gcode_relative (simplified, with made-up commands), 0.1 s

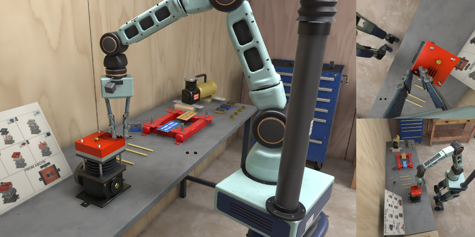R 464 190 221, 0 0 -100, 57 82 0, 23. Base. Camera -294 757 605, 62 -70 -34, -74 -67 2

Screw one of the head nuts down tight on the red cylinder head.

G91 G1 X0.0 Y0.0 Z0.0 A0.1 B-0.1 C12.0 S23.0
